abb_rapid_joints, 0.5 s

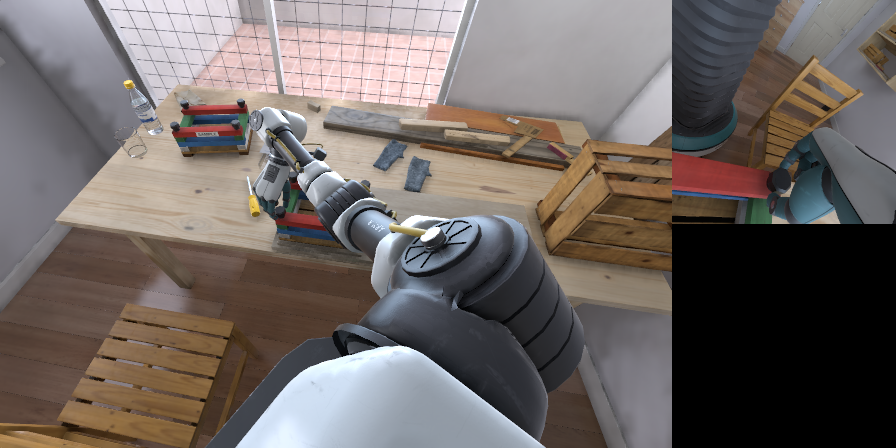R joints 40 25 56 55 -110 -104, 480 -355 160, 0 0 -100, -16 99 0, 18, tips 15 23 124, 15 70 126, 7 43 74, -10 40 66, -21 39 59. Torso joints 450. Base. Head -51 54. Camera 39 -61 793, 37 -45 -81, -77 -64 0
MoveAbsJ [39.6,24.9,56.1,55.2,-110.2,-104.0], vmax, fine, tool0;
g_MoveTo 18.3;
Set_thumb [15.3,23.3,124.4];
Set_index [15.3,70.0,125.6];
Set_middle [6.6,43.2,73.9];
Set_ring [-9.8,40.3,65.7];
Set_little [-21.4,39.0,59.1];
Set_torso [449.5];
Set_base [0.0,0.0,0.0];
Set_head [-50.6,53.8];

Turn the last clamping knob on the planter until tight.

MoveAbsJ [21.0,32.4,81.7,64.0,-87.3,-62.6], vmax, fine, tool0;
g_MoveTo 0.1;
Set_thumb [16.5,39.4,120.6];
Set_index [17.3,52.0,120.9];
Set_middle [6.6,43.2,71.4];
Set_ring [-9.8,40.3,63.2];
Set_little [-20.9,39.1,56.6];
Set_base [0.0,0.1,0.0];
